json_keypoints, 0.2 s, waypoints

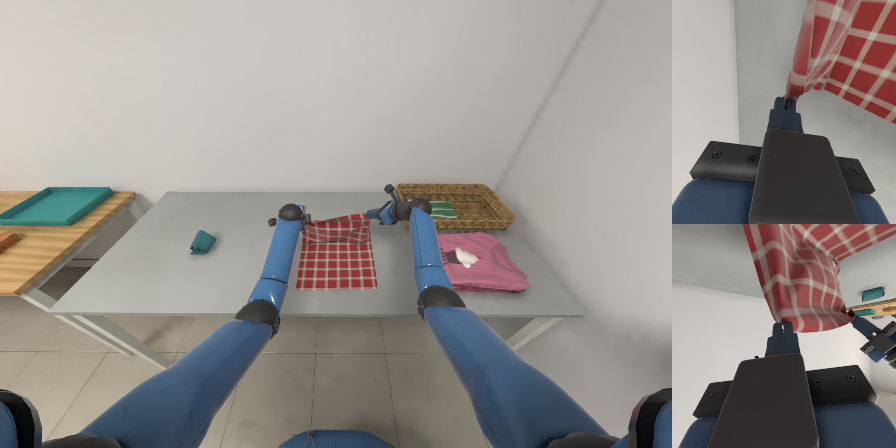R 813 -140 1024, 57 59 -57, -76 65 -9, 2. L 815 140 989, 70 0 -71, -71 0 -70, 3. Base. Head 0 42. Camera 114 0 1600, 74 0 -67, 0 -100 0
{"right": {"points": [743.9, -210.9, 1092.2, 820.9, -146.9, 1025.1, 804.4, -132.7, 1023.2]}, "left": {"points": [730.2, 139.8, 1074.9, 806.6, 139.5, 981.6, 822.6, 139.6, 997.4]}, "base": [0.0, 0.0, 0.000], "head": [-0.001, 0.733]}

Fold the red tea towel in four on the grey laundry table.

{"right": {"points": [726.5, -212.4, 1081.9, 801.9, -147.4, 1013.9, 783.2, -134.2, 1009.7]}, "left": {"points": [717.6, 140.3, 1066.4, 791.6, 140.4, 971.3, 806.3, 140.4, 984.9]}, "base": [0.2, 0.0, 0.000]}
